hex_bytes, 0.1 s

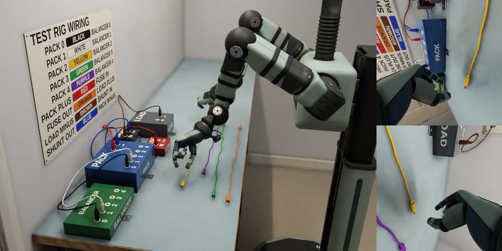R 84 607 1602, 13 71 69, -98 0 19, 13, tips 13 21 105, 13 57 106, 5 37 63, -8 34 55. L -15 604 1076, -13 71 -69, 98 0 -18, 12, tips 12 -22 104, 13 -57 105, 5 -37 63, -9 -33 55. Base. Camera 678, 0 40 92, 100 -1 0

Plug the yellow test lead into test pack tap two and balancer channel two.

85B80A857800800800DF380281D7F38007F37F380080080080080080086380D850800800800DC07FF7F1800800833800800800800800800800800800800
